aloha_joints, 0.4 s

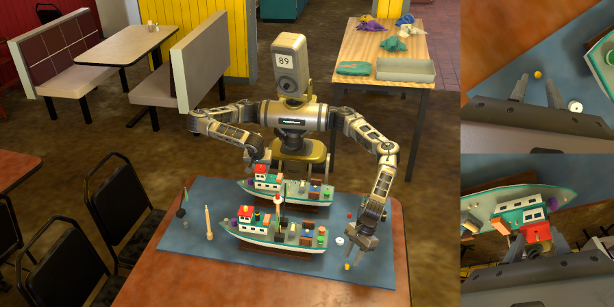R joints 107 33 -99 106 -49 96 72, 307 -101 189, -48 -1 -88, 0 -100 1, 51. L joints 89 39 -102 54 -71 63 -36, 621 295 55, 23 -25 -94, -72 -69 0, 36. Torso joints 316. Base. Camera 1723 229 1212, -80 -26 -55, -27 96 -6
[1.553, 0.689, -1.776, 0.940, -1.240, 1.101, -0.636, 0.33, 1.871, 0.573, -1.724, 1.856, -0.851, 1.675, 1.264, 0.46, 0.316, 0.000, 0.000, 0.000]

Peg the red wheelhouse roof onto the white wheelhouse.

[1.553, 0.688, -1.776, 0.940, -1.240, 1.101, -0.636, 0.33, 1.851, 0.577, -1.732, 1.858, -0.869, 1.658, 1.253, 0.37, 0.316, 0.000, 0.000, 0.000]
